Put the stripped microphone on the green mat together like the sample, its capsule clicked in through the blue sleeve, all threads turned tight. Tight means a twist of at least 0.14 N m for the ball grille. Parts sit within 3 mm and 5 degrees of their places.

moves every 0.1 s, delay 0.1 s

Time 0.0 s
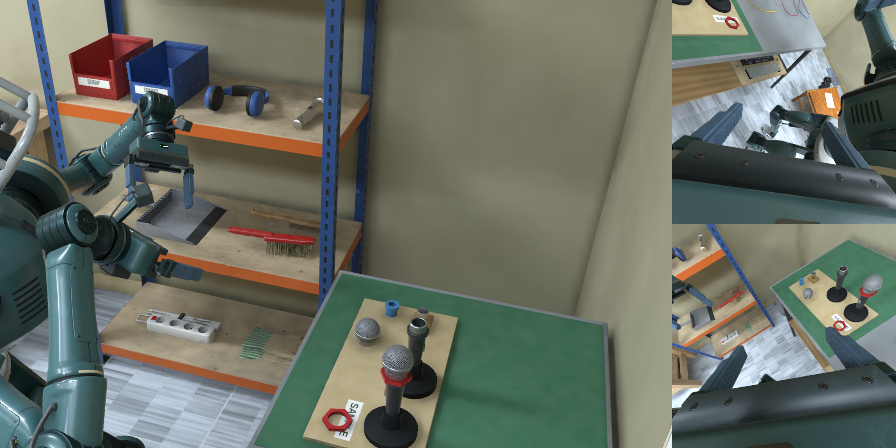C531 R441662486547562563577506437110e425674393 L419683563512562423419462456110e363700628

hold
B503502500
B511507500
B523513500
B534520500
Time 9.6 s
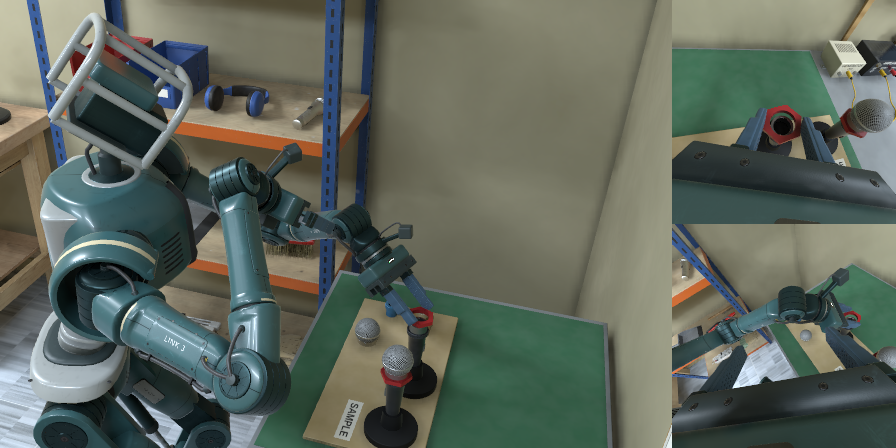C531 R492662522547562563577506436110e476674429 L547711512561561449436500423048e475711595

L499502499
L499504499499500500500
L499505499
L500504500
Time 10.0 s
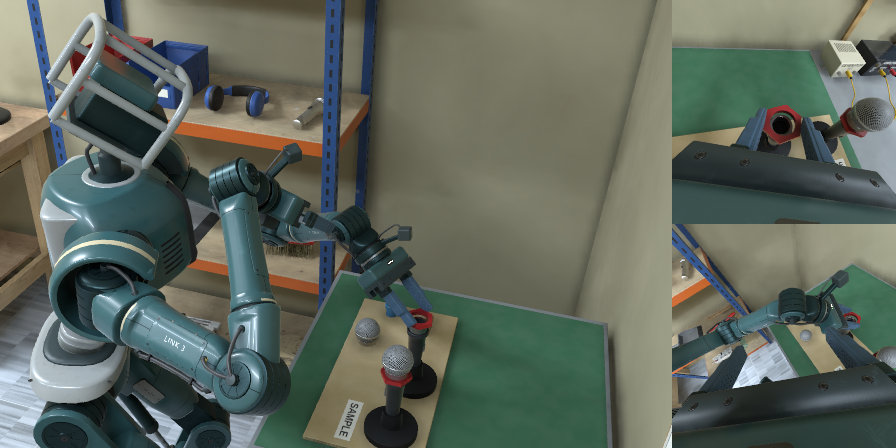C531 R492662522547562563577506436110e476674429 L547712511561560449436499423048e474712595

L500505500
L500506500
hold
hold
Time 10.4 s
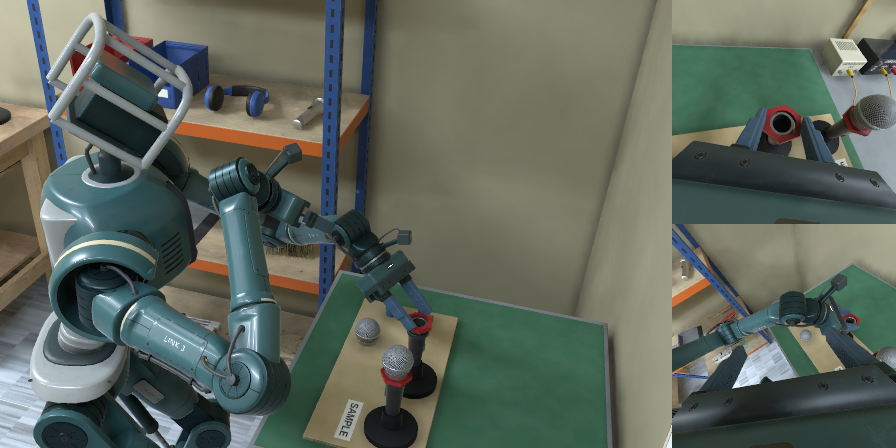C531 R492662522547562563577506436110e476674429 L547714511561560449436499423048e474713595

hold
L500502500
L500505500
L500507500
L500506500500500500520
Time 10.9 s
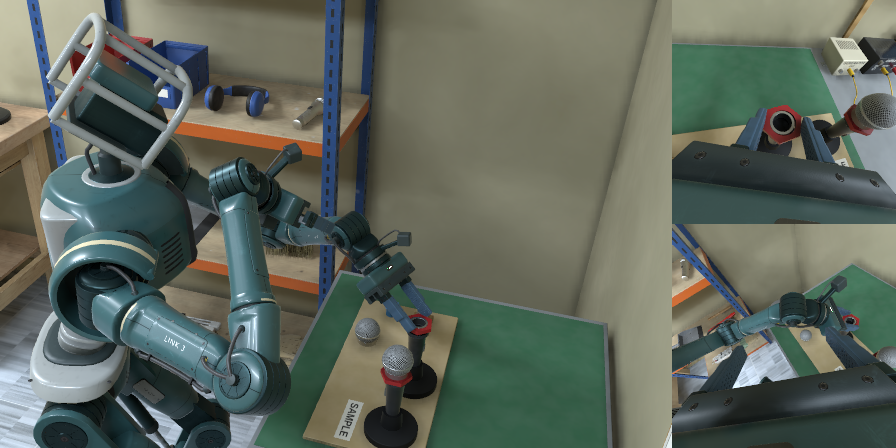C531 R492662522547562563577506436110e476674429 L547715511561560449436499423048e473714595

hold
hold
hold
R501501499500501500470 L500499501
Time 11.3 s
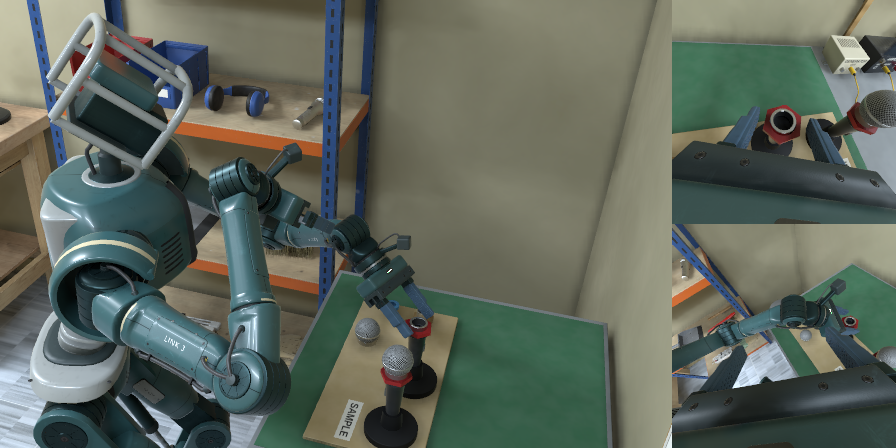C531 R492662522547562563577506436110e476674429 L547717511561560449436499423068e473715595

R506504494500503500500 L497491504
R513508488500507500500 L493484510500499500488
R523514480499511499500 L491491525500497499500
R530518474499515499500 L492504541500495499500
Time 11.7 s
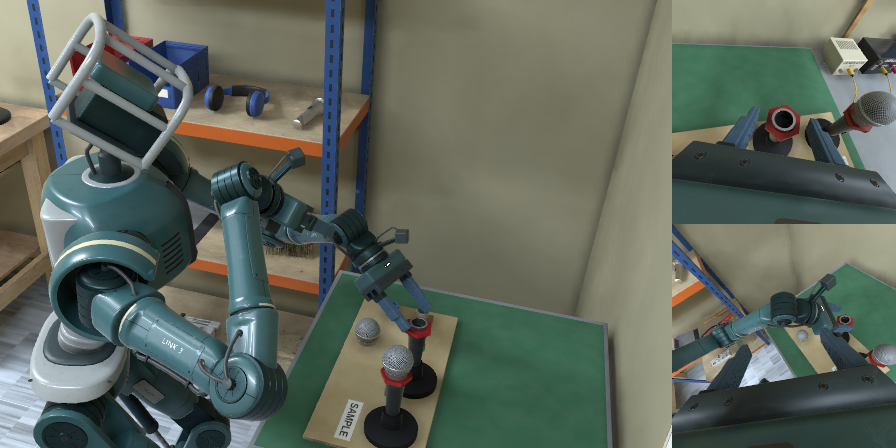C531 R497664519552562559572505431087e473676426 L545712515562560449437499422057e472715600

R533520471499517500500 L494516548499494499500
R532521470499517500500 L495521548499494499500
R532521470499518499500 L495523548500494499500
R532520470499518499500 L496523547500494499500
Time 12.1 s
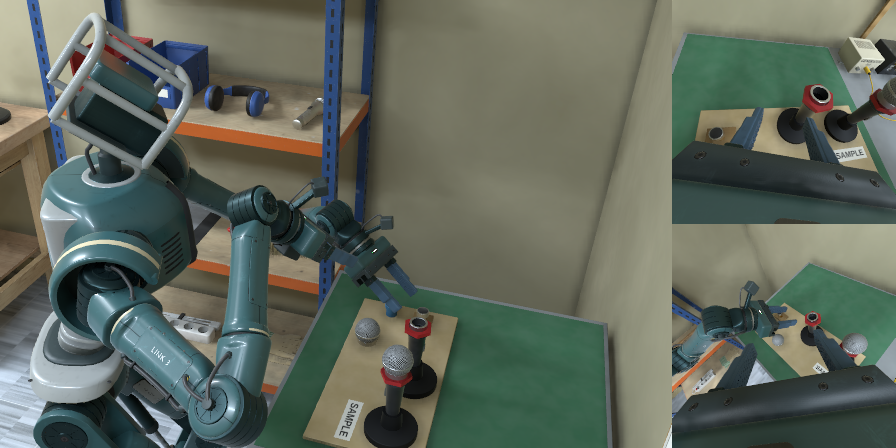C531 R511673506565562543552504415080e467681419 L542720535567559455445499417056e463722616

R532520470499517499500 L496524548500494500500
R532521469499517499500 L496523547500494500500
R531520469499517499500 L496520542500494499500
R531520469499518499500 L496518537500495499500
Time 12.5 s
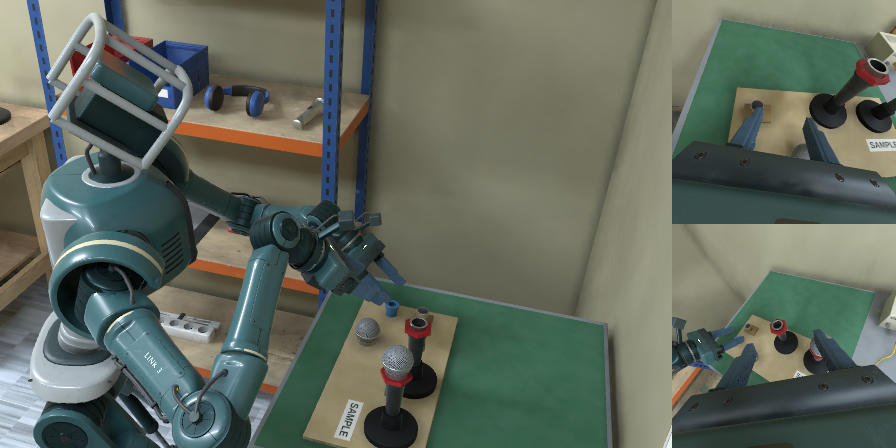C531 R524681494574562526532502405080e463684417 L540728554571558460451499413056e453725627

R529519472499517499500 L498512526500497499500
R526518474499515499500 L499508516500498500500
R518513481500510500500 L500504508
R511508488500507500500 L500502504500499500500
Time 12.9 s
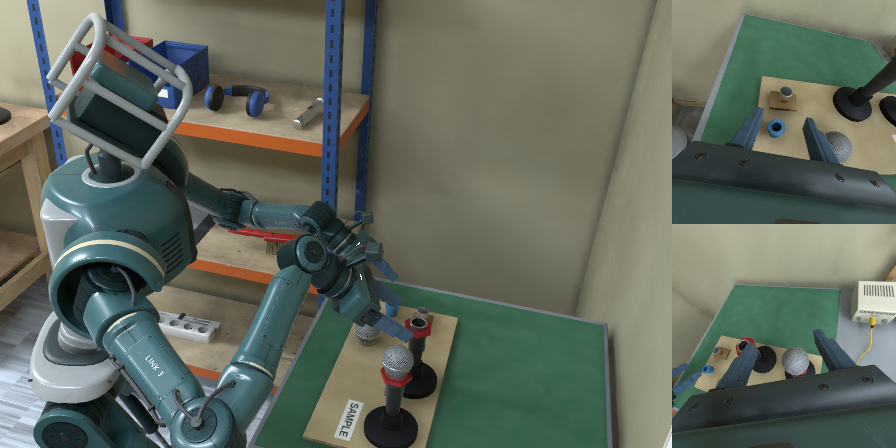C531 R538691481579561505505501400080e463688417 L539734566574557464456499410056e445726634

R505503495
hold
hold
hold
R500500500
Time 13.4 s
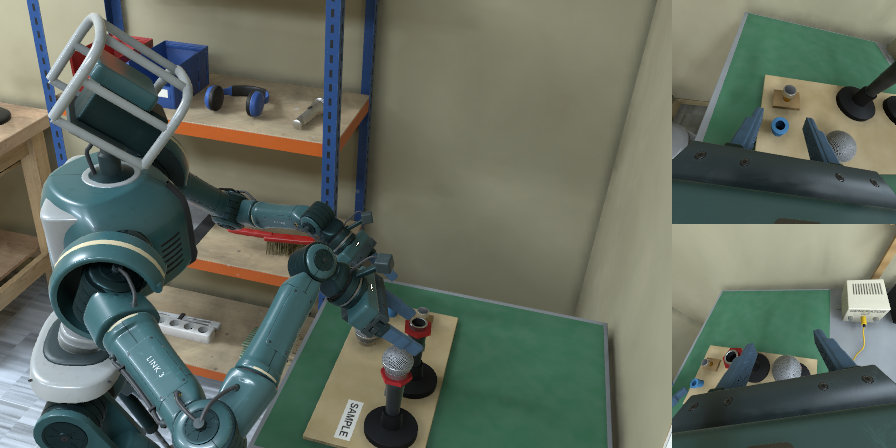C531 R540692479579561502501501400080e463688417 L539735567574557464457499410056e445726635

L501503499500500500496
L504509497
L507516496
L507521496
L505520497
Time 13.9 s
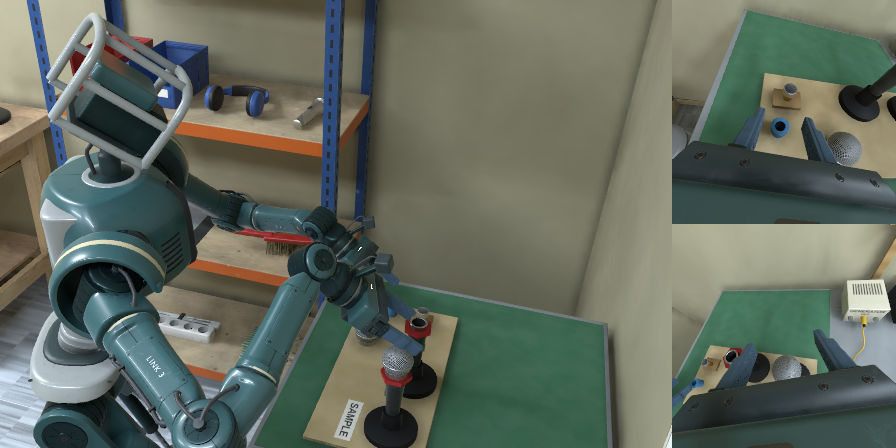C531 R540692479579561502501501400080e463688417 L540738566574557464457499410052e445728633

L503516499
L501509500
hold
L499501500
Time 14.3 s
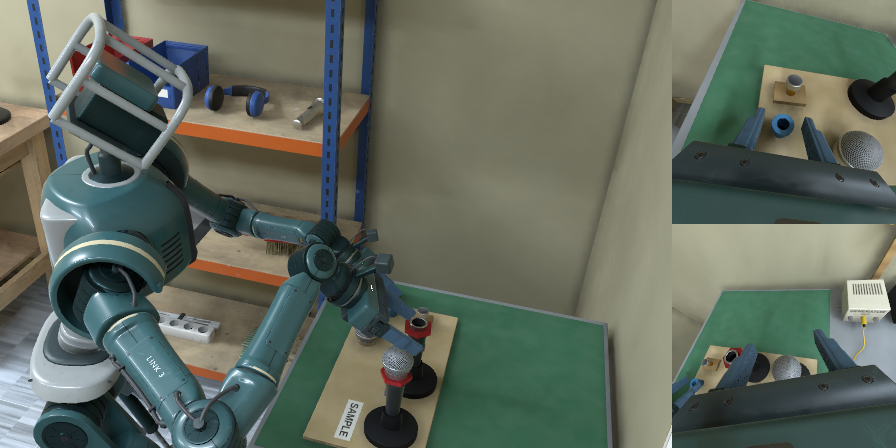C531 R540692479579561502501501400080e463688417 L542745565574557464457499410052e444730631

L500501500500500500467
L500500500
hold
hold
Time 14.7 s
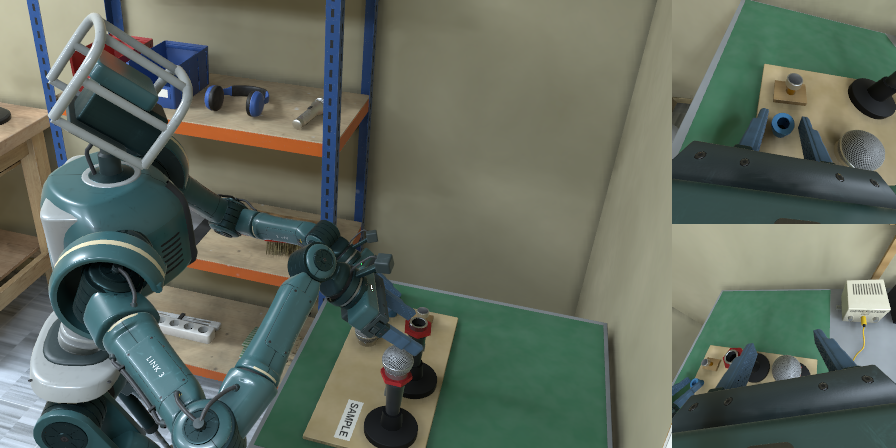C531 R540692479579561502501501400080e463688417 L542745565574557464457499410034e444730631

hold
hold
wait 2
L500499500
L500492499
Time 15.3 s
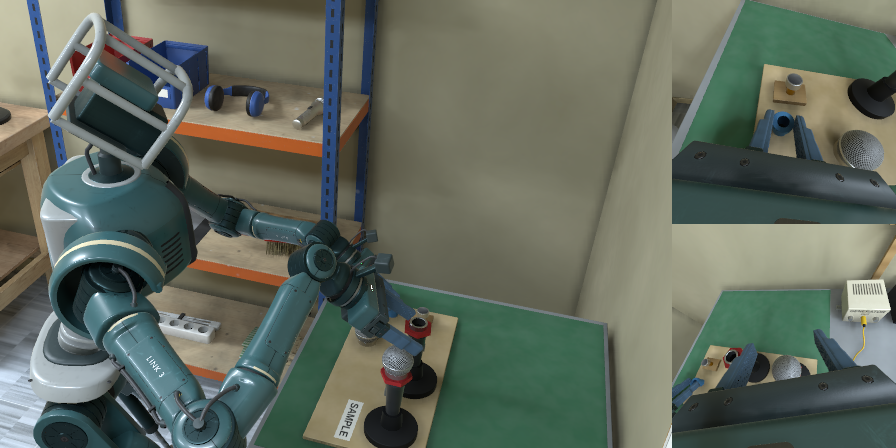C531 R540692479579561502501501400080e463688417 L542745565574557464457499410028e444730631

L501482496500500501500
L502473486501501502500
L503468475501501502500
L503465468502501503500
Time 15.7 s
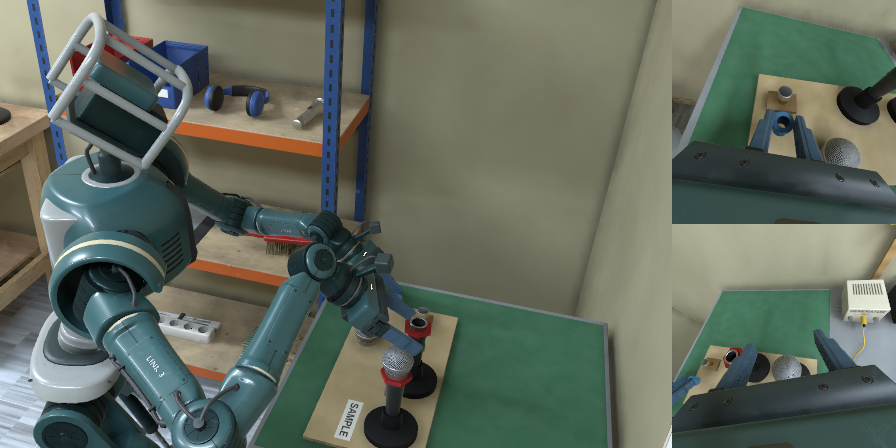C531 R540692479579561502501501400080e463688417 L543735559573559464456499410028e451727628

L503463464502501504500
L504463462502502504500
L504465461502502504500
L504468459502501504500
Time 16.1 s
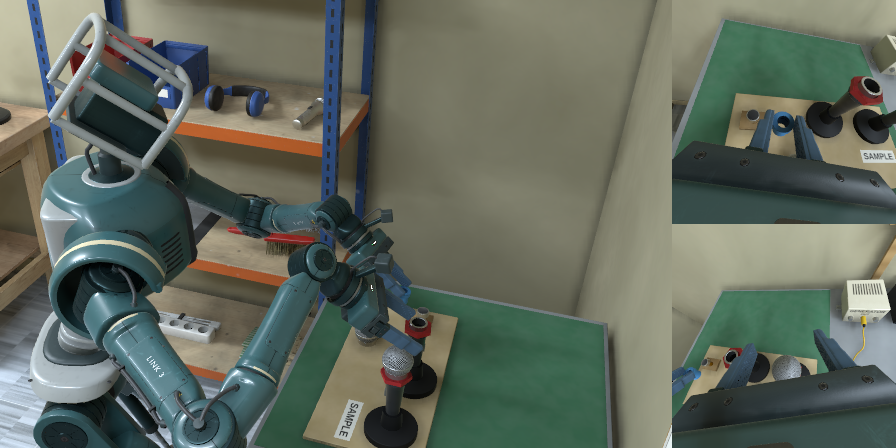C531 R540692479579561502501501400080e463688417 L544721545569563464454500411028e462722618

L504470457502501504500
L505474454502502504500
L505478454503502504500
L504482456502502504500
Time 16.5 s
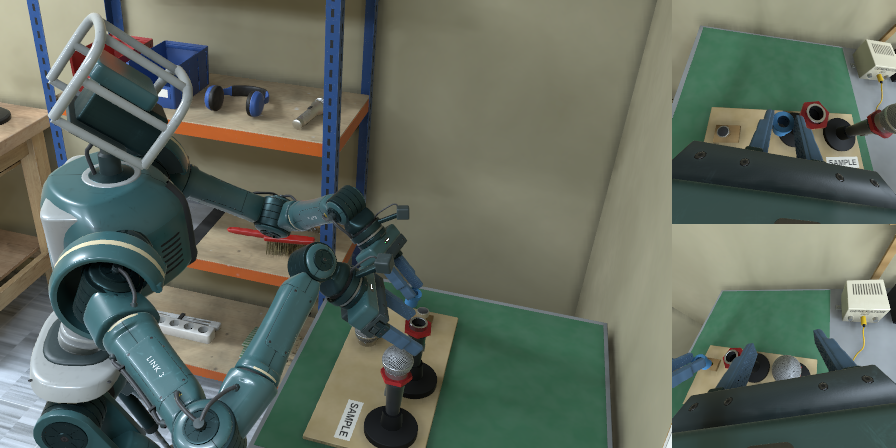C531 R540692479579561501501501400080e463688417 L547707523563570466452500412028e477707596

L503486461502501504500e512470469
L503496475501501502500e507480482
L502504488
L501507496
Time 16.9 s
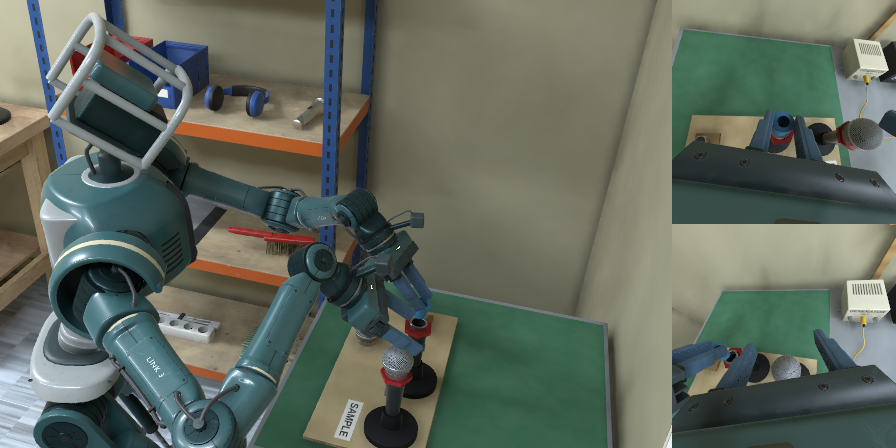C531 R540692479579561502501501400080e463688417 L548705511560573466451500413028e480699587

L500505499
R500500500 L500503500500500501500
hold
hold
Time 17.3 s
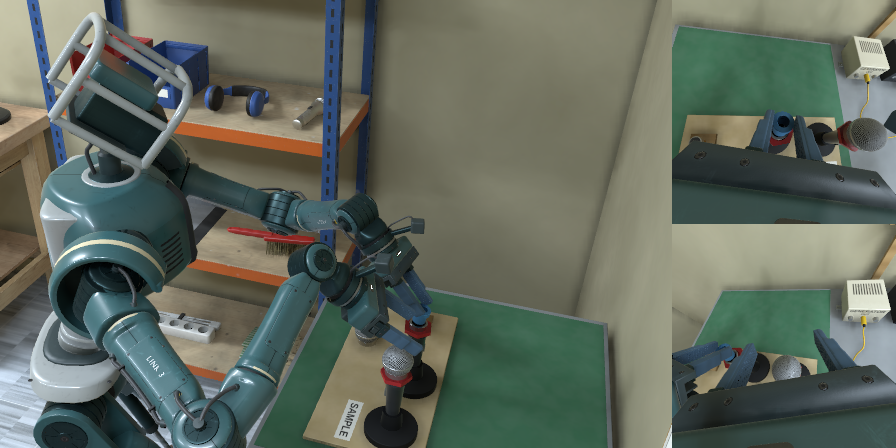C531 R540692479579561502501501400080e463688417 L548706511559573466451500413028e480700587

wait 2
L499502501500500499500
L498503502
L499504502
L500503500
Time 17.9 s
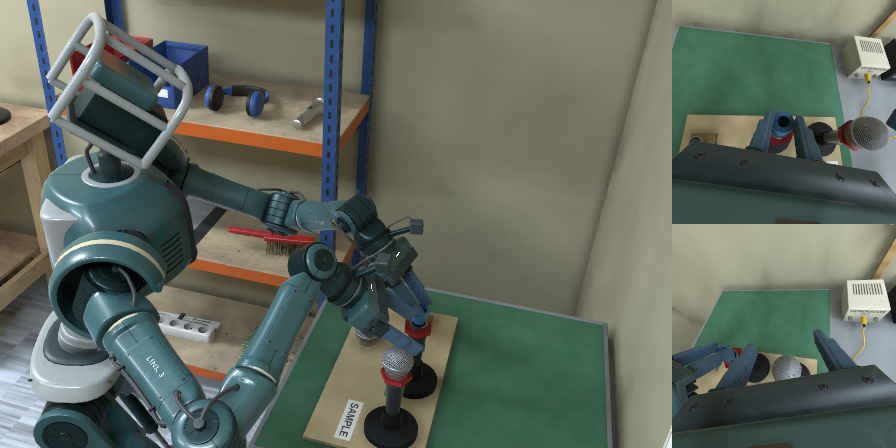C531 R540692479579561502501501400080e463688417 L547707511560573466451500413028e479701588

L501503499
L502502499
L502502499499500499500
L501501500499500497500
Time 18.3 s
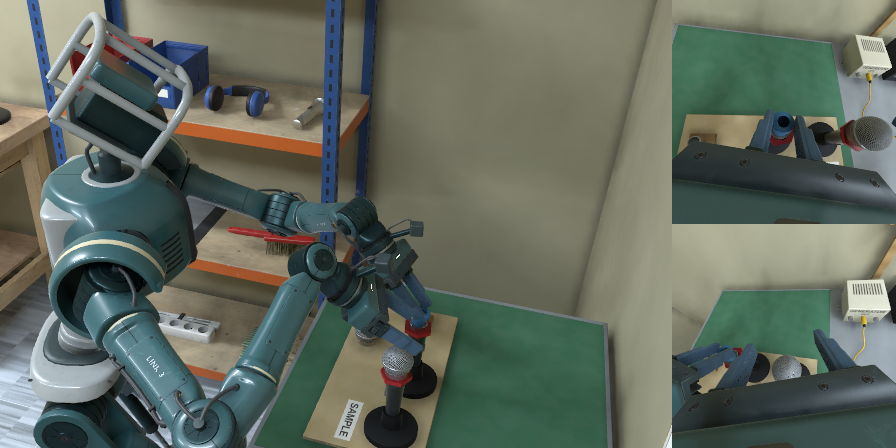C531 R540692479579561502501501400080e463688417 L548708511560573466451500413028e479701588

L499502501497500493500
L498502501494500490500
L498503502493500489500
L498503501494500491500
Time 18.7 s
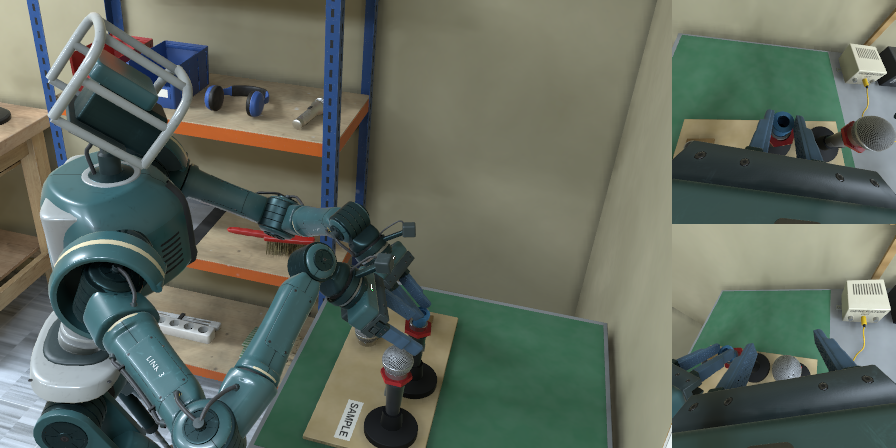C531 R540692479579561502501501400080e463688417 L547709511566565463451500413028e477706591

L498502501497500494500
L499500500
hold
hold
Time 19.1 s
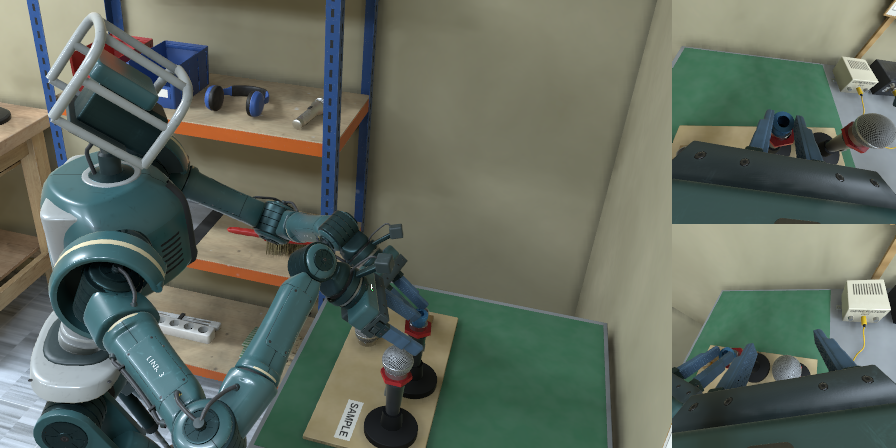C531 R540692479579561502501501400080e463688417 L547709512572556459451500413028e475710595

L500503500
L500506500
L500508500
L500507500
L500504500
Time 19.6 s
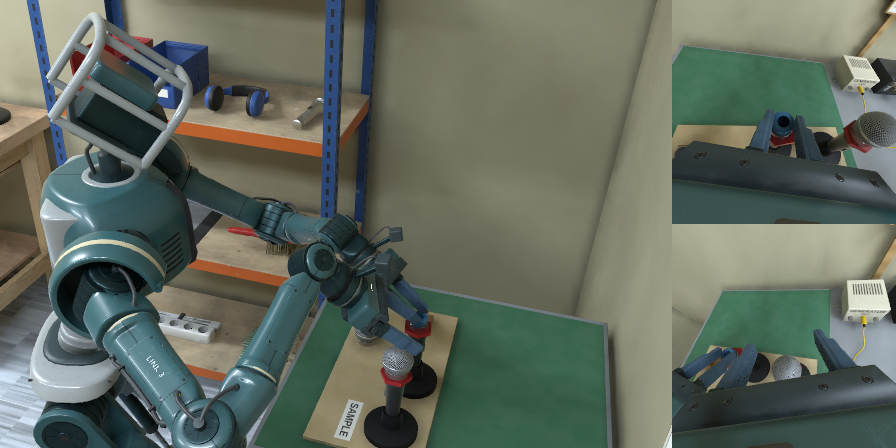C531 R540692479579561502501501400080e463688417 L547712512572557459451500413028e474712595

hold
hold
L500500500500500500522
hold
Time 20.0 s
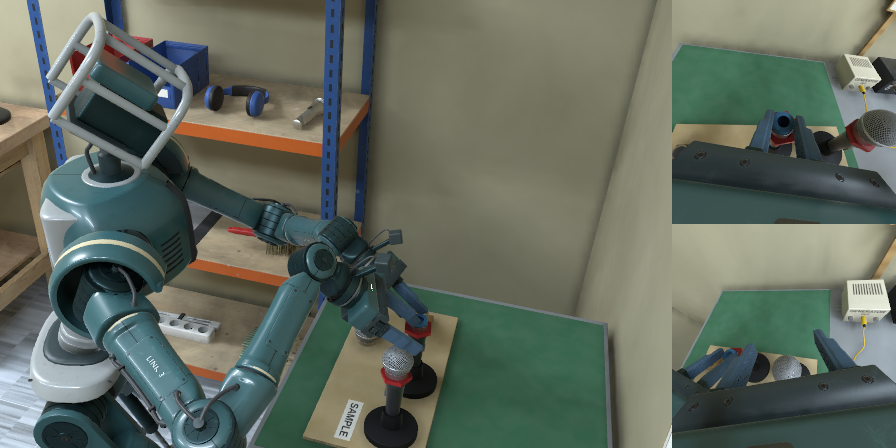C531 R540692479579561502501501400080e463688417 L547712512572556459451500413028e474712595

hold
L500500500
hold
hold
L498496502
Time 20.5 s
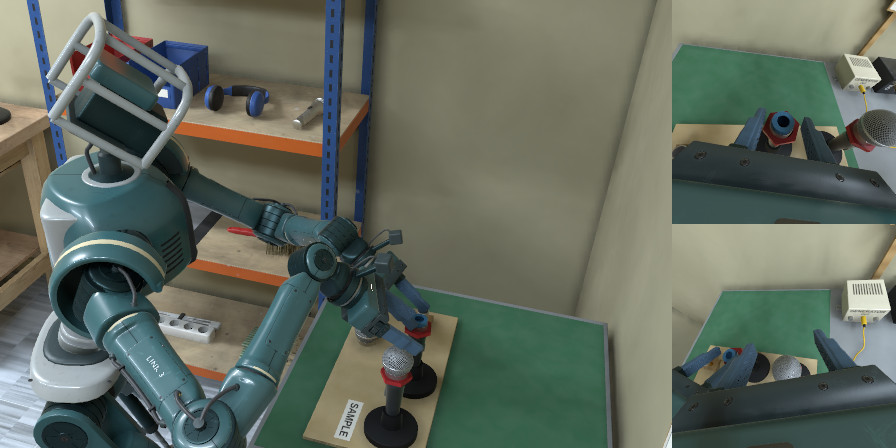C531 R540692479579561502501501400080e463688417 L547713512572556459451500413050e474712595

L495488504
L495488513
L497498529500499500500
L502510540
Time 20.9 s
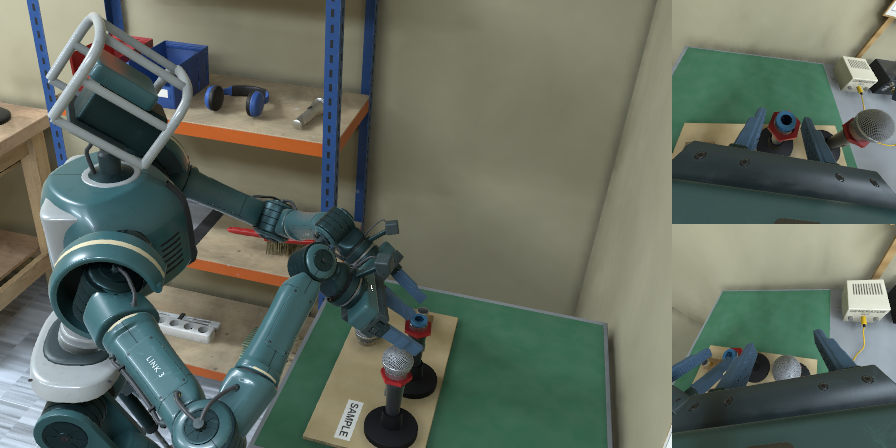C531 R540692479579561502501501400080e463688417 L545709518572556460451500413050e474712600

L506519543499499500500
L509524542
L511525540
L512525540500499499500
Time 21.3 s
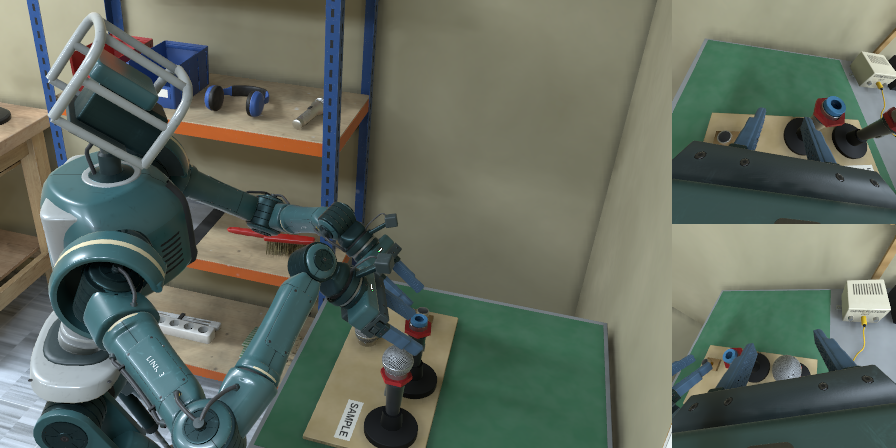C531 R540692479579561502501501400080e463688417 L548719537573556460452500412050e467717615

L512525540
L511523537
L510520532
L508515523
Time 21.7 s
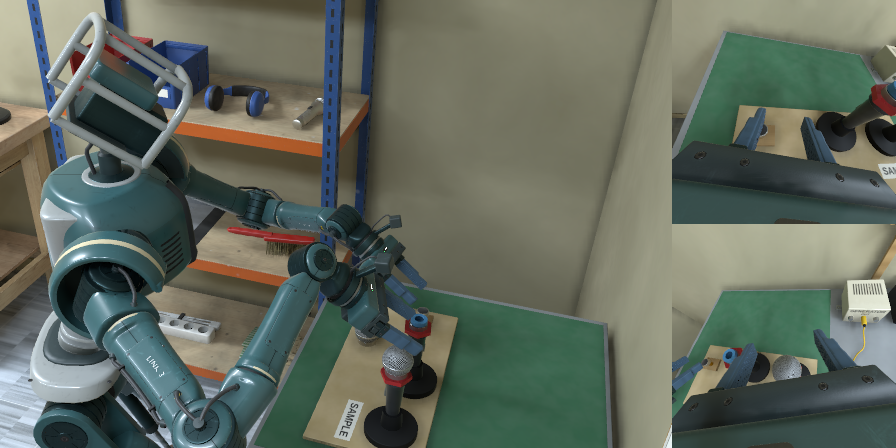C531 R540692479579561502501501400080e463688417 L553729552573555460453500412050e461719625

L505510515
L502505508
L501503504
L501501502
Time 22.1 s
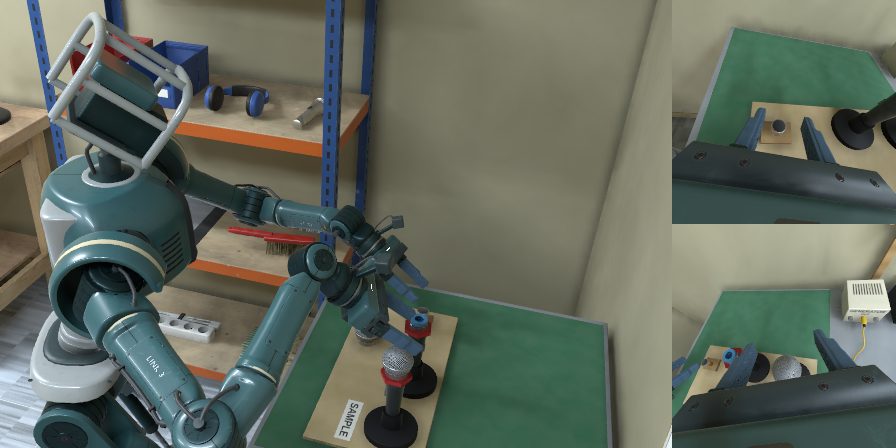C531 R540692479579561502501501400080e463688417 L554732557573555460453500412050e459719627

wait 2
L500500500
hold
L501503499500500500497
L504509497
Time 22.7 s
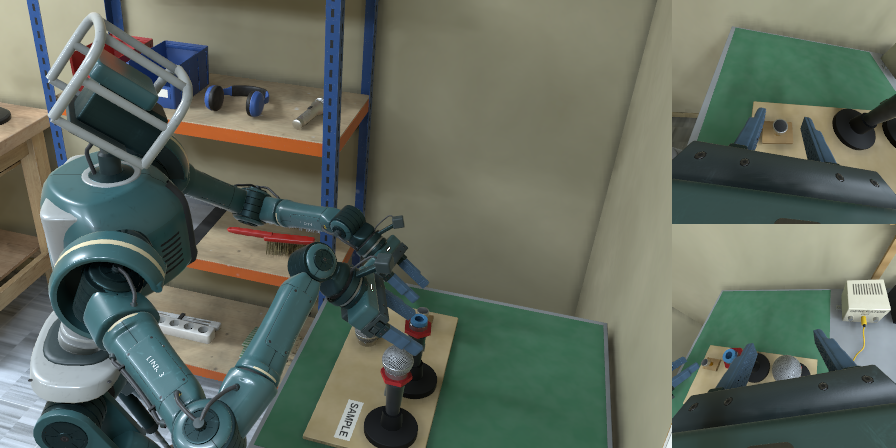C531 R540692479579561502501501400080e463688417 L555732557573555461453500412049e459719627

L506516496
L507520496
L505520497
L502515499
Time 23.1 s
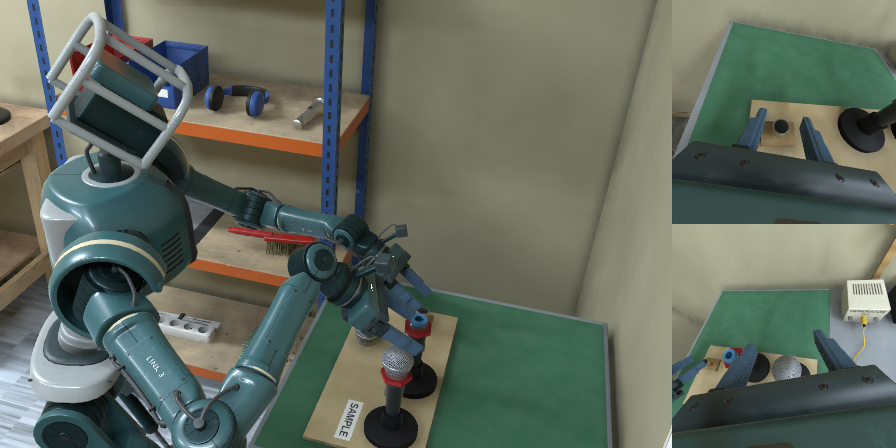C531 R540692479579561502501501400080e463688417 L557739556573555460453500412047e459721624

L500508500
L500503500
hold
hold
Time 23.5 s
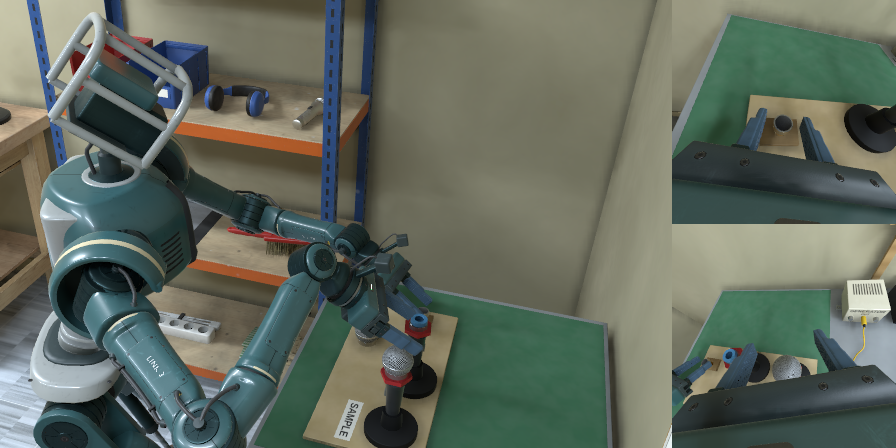C531 R540692479579561502501501400080e463688417 L557742556573555461453500412047e458722624

L500500500499500500467
hold
L500500500
hold
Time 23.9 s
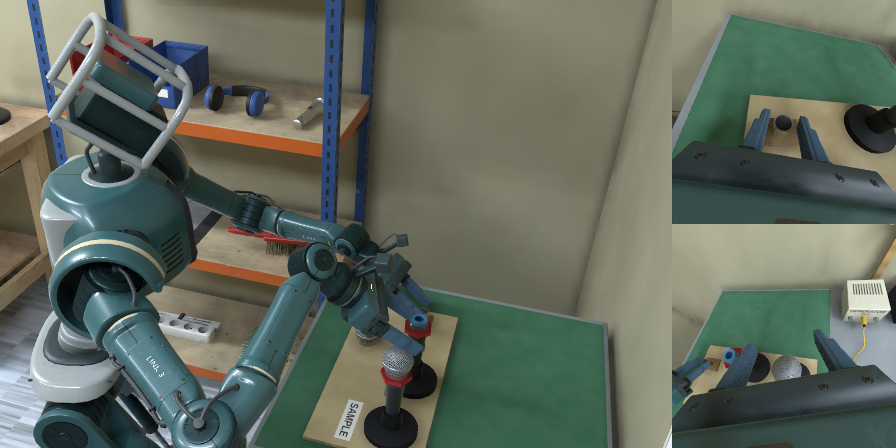C531 R540692479579561502501501400080e463688417 L557742556573555460453499412029e458722624

hold
hold
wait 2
L500495500
L500488500
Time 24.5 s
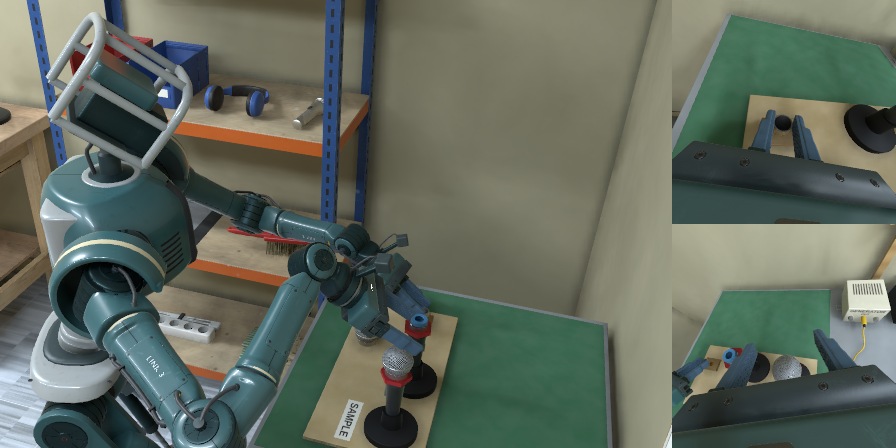C531 R540692479579561502501501400080e463688417 L557742555573555460453499412025e458722624

L499479496501500500500
L497471487501500501500
L496466478502500503500
L495463472502500504500
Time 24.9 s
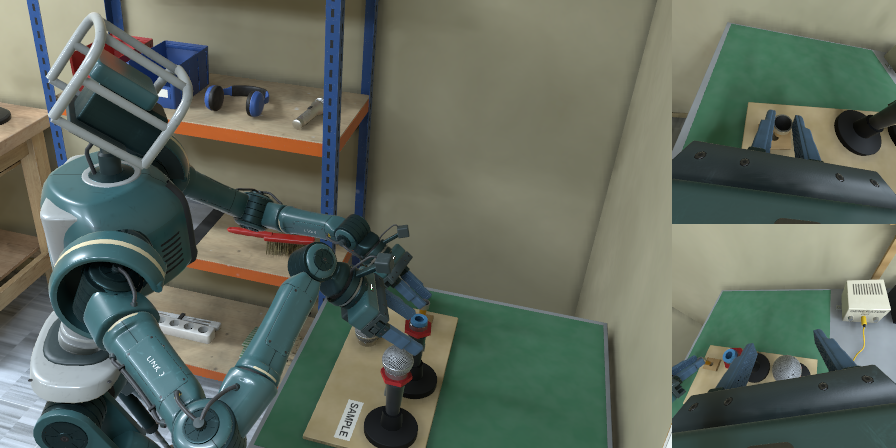C531 R540692479579561502501501400080e463688417 L557732552573556461453500412025e463718621

L494462469502500505500
L493462467503501505500
L493464466503501504500
L493466464503501505500
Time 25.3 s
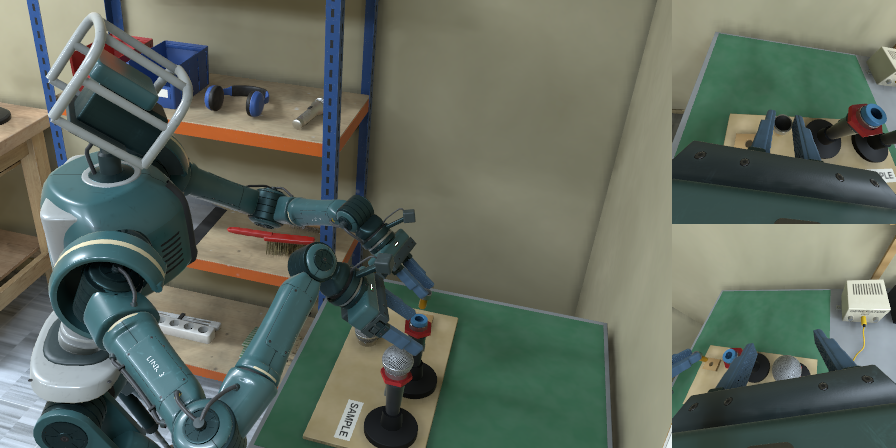C531 R540692479579561502501501400080e463688417 L554715538568563463452500412025e473709610

L492469461503501505500
L491473459503500505500
L492478459503500505500
L493482462503501505500
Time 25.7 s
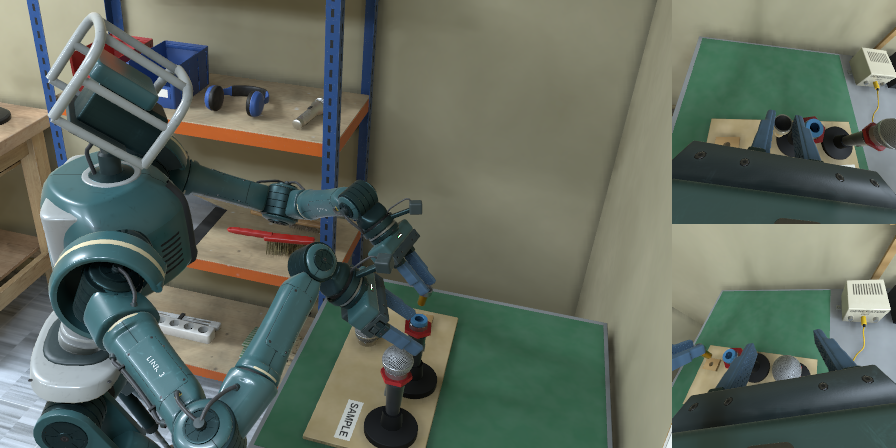C531 R540692479579561502501501400080e463688417 L551703521563570465452500413025e481697594

L494491473502501504500
L496500485
L499506494
L501506499
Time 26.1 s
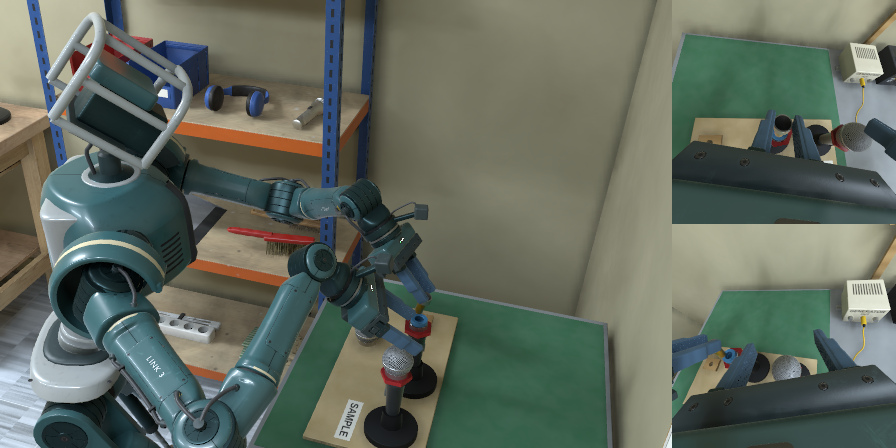C531 R540692479579561502501501400080e463688417 L549700511559573467451501413025e482693587

L500503500
L500501500500500501500
L500501500
hold
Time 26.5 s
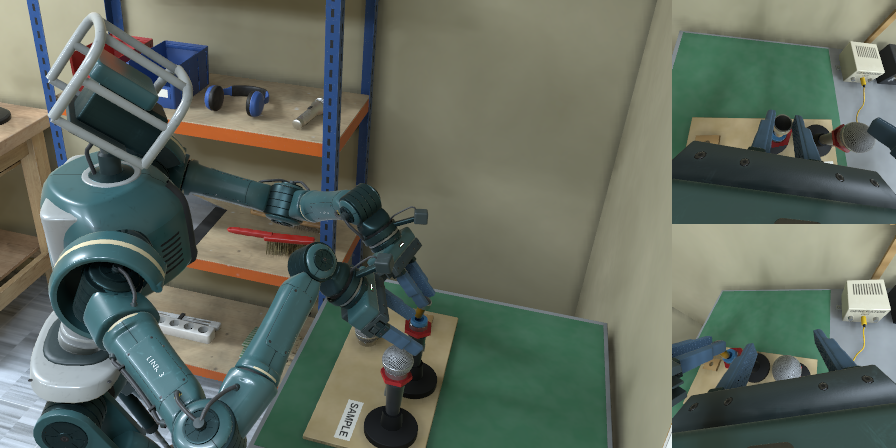C531 R540692479579561502501501400080e463688417 L549702511559574467451500413025e481694587

hold
hold
L500502500
L501503500501500499500
L501504500
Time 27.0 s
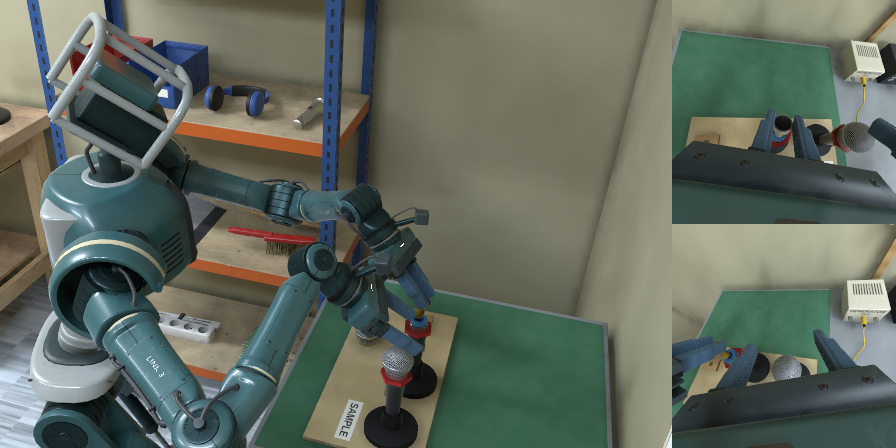C531 R540692479579561502501501400080e463688417 L549702511559574467451500413025e481694587

L500503500
L501502500
L501502499
L501501499499500499500
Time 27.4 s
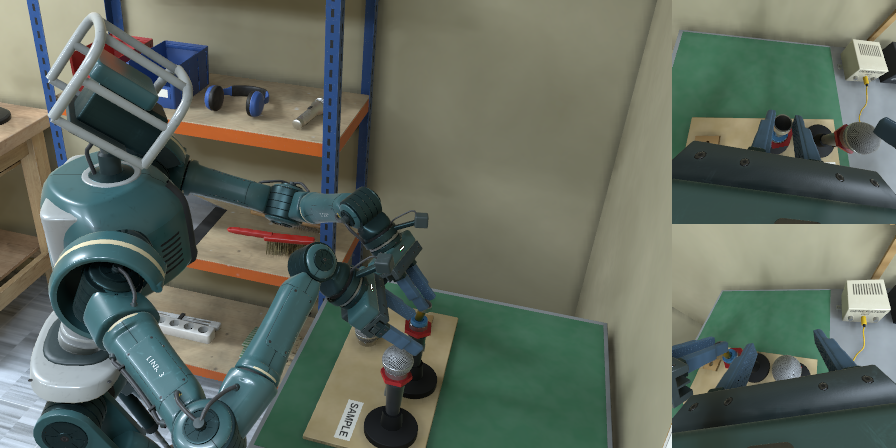C531 R540692479579561502501501400080e463688417 L549703511559574467451501413025e481695587

L500501500497500496500
L498501502495500492500
L496502503494500488500
L495504502493500488500
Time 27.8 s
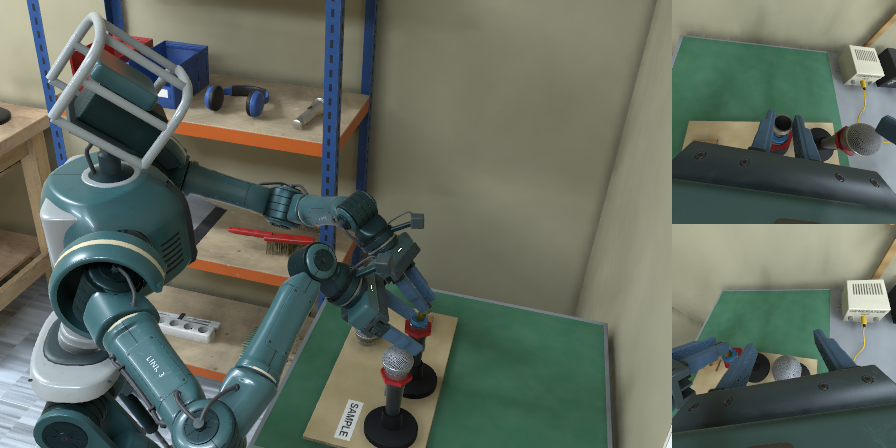C531 R540692479579561502501501400080e463688417 L549704511565566464451501413025e480701592

L496505501494500490500
L498504501497500494500
hold
hold
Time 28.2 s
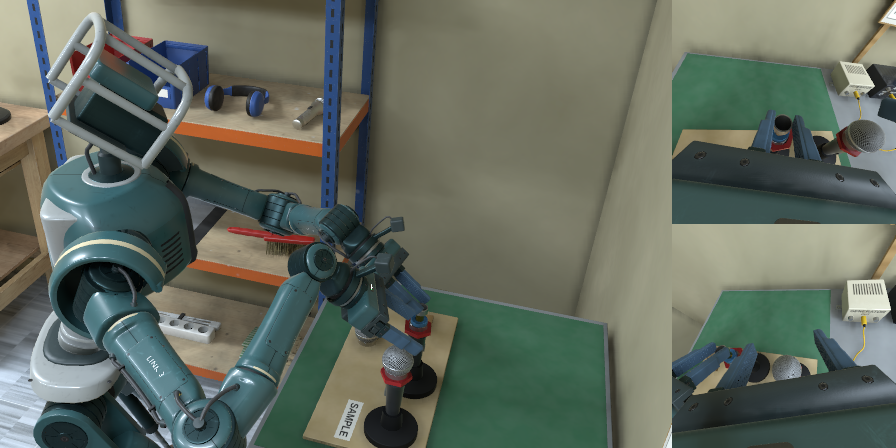C531 R540692479579561502501501400080e463688417 L547705511573555459451501413025e477706596

L500505500
L500509500
L500512500
L500512500
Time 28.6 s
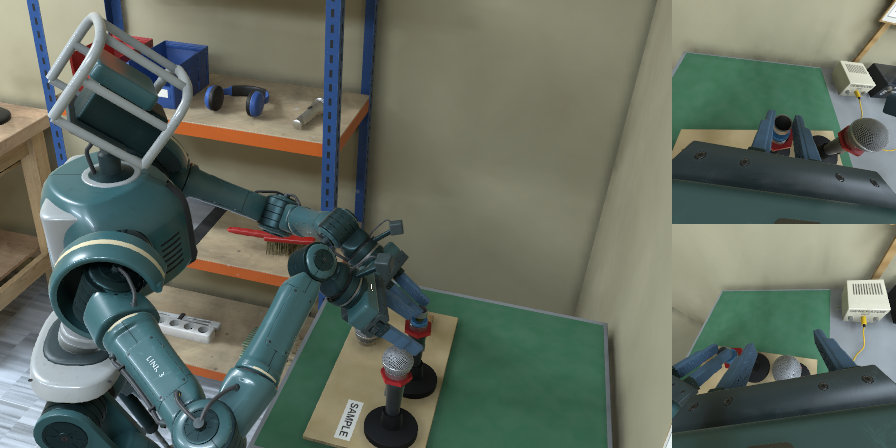C531 R540692479579561502501501400080e463688417 L547708511573555459451501413025e476708596

L500512500
L500515500
L501519500
L501522500
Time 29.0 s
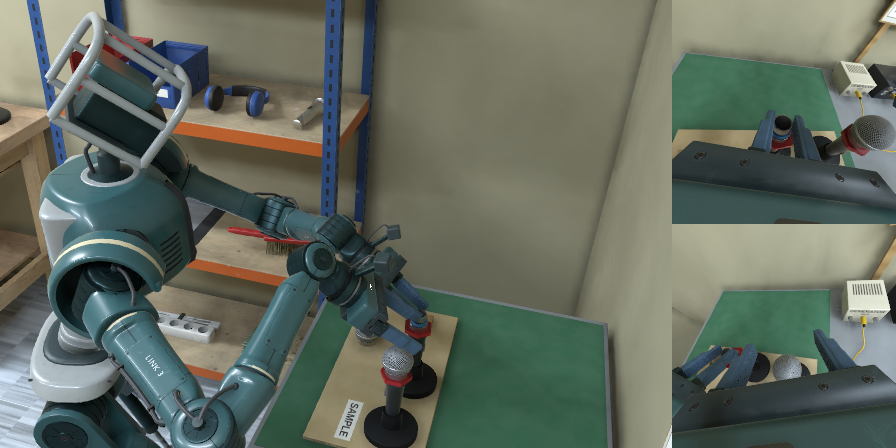C531 R539692479579561502501501400080e463688417 L547709511574553459451501413025e476709597

L501520500
hold
L501516500
hold
L501515500
L501512500
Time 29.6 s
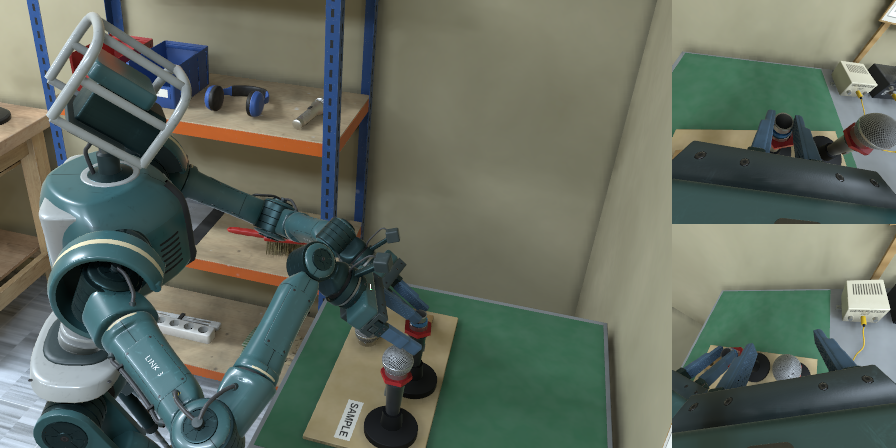C531 R539692479579561502501501400080e463688417 L547711511575552458451501413025e475710597

L501508500
L500504500
L500500500
L500499500
